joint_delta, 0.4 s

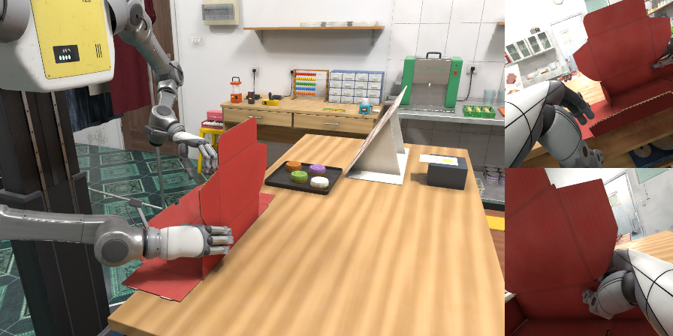R joints 5 30 -46 92 20 3 66, 546 -76 902, 17 87 -46, 97 -5 26, 0, tips 21 60 127, 24 73 135, 7 69 135, -12 66 131. L joints -15 56 -61 123 -58 -48 114, 329 198 928, 35 -28 -89, -94 -7 -35, 50, tips 13 -18 134, 25 -84 135, 7 -83 135, -11 -85 131. Torso joints 914. Base. Camera 943 -759 1366, -38 85 -35, 91 41 -1

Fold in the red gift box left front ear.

R500498497495502494501500t501515491i498480494m499490496r500496499 L508400472378418410427501t500501500i500500500m500499499r500500500 T499
